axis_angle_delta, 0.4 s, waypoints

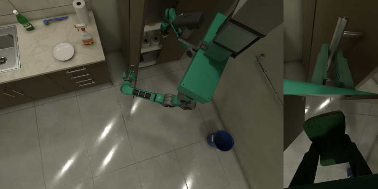R 407 -388 115, -1 0 -100, -40 -92 0, 46. L 490 117 135, 31 -94 -16, -95 -31 0, 12. Base. Camera 198 665 1392, 6 -28 -96, -87 -49 9

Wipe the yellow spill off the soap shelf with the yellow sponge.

right position: 7.2 -6.2 -1.5; rotation: -0.05 -0.04 -1.00 5.8; gripper: 4.4
left position: 0.2 -0.1 0.0; rotation: -0.20 -0.23 -0.95 0.1; gripper: 0.0
base: 0.0 0.0 0.0
